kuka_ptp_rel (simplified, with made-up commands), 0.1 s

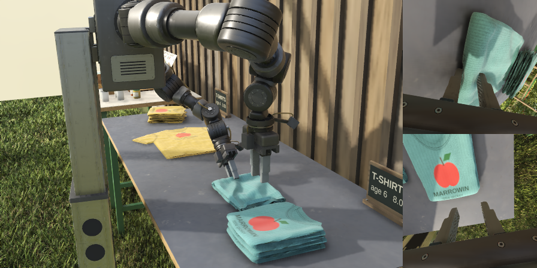R joints 95 68 -122 131 -67 -16 -39, 331 -405 241, 0 0 -100, 15 -99 0, 40. L joints 25 32 -66 84 -35 -7 114, 406 85 26, 12 -70 -71, 12 -69 71, 27. Torso joints 937. Base. Camera -26 -1397 673, 20 94 -29, 98 -21 -3

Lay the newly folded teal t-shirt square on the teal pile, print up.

L: PTP_REL {A1 0.03, A2 -0.19, A3 -0.03, A4 -0.35, A5 0.03, A6 0.12, A7 -0.14}
L: GRIP(20.5)
